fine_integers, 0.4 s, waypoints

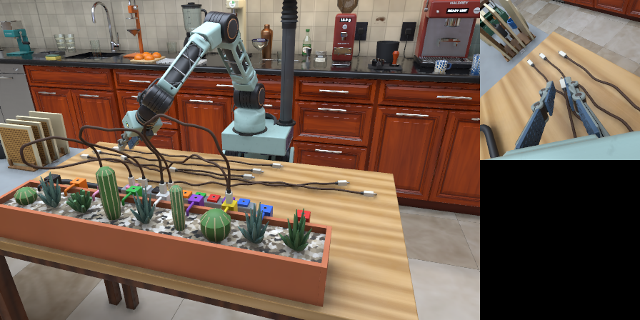R 463 -308 67, -33 -67 -66, -84 52 -12, 23. Base. Camera 1403 370 508, -87 -26 -42, -28 96 -2
46326,-30807,6744,11062,-21115,6393,2290,0,0,0

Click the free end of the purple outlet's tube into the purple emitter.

45228,-32681,2615,11973,-21148,6573,2292,-8,-9,1
